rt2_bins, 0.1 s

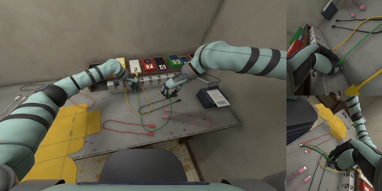R 371 -117 193, 0 0 -100, -11 99 0, 8, tips 13 27 105, 20 47 105, 6 48 105. L 546 55 43, 1 0 -100, -17 99 0, 10, tips 18 -28 105, 20 -51 106, 6 -49 106. Base. Head 0 48. Camera 118 -3 537, 59 0 -81, 0 -100 0

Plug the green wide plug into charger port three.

0 128 128 128 128 128 128 255 128 128 128 128 128 128 128 128 128 129 129 128 128 128 128 254 128 128 128 128 128 128 128 128 128 128 128 128 128 128
